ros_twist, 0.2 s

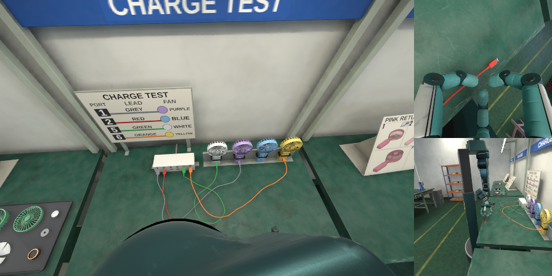R -5 -260 35, -23 -46 -85, -97 1 26, 19, tips 0 -18 137, 15 9 137, -15 9 136. Base. Head -28 52. Camera 96 -36 764, 55 -29 -78, -47 -88 0

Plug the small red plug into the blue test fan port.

twist: {linear: {x: -0.038, y: -0.079, z: -0.031}, angular: {x: 0.00, y: 0.00, z: 0.00}}
gripper: {position: 0.019}
thumb: {thumb_x: 0.000, thumb_y: 0.000, thumb_z: 0.000}
index: {index_x: 0.000, index_y: 0.000, index_z: 0.000}
middle: {middle_x: 0.000, middle_y: 0.000, middle_z: 0.000}
cmd_vel: {linear: {x: 0.000, y: 0.000}, angular: {z: 0.00}}
head: {pan: 0.00, tilt: 0.00}
